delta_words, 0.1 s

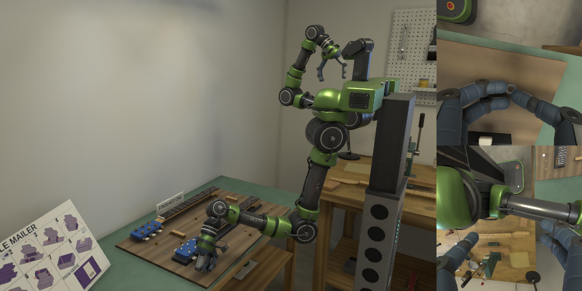R 556 125 1697, 12 98 -13, -81 17 56, 90, tips 0 -54 146, 12 53 147, -12 53 147. L -41 800 1108, -2 100 -5, -48 -6 -87, 3, tips 0 11 130, 12 -11 131, -12 -6 130. Base. Camera 1672, 0 27 96, 100 -1 0

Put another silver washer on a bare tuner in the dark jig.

R right 0 tipaway 0 open 1t500500500i500500500m500500500 L up 9 away 1 close 3t500497498i500505498m500499500 B500500500
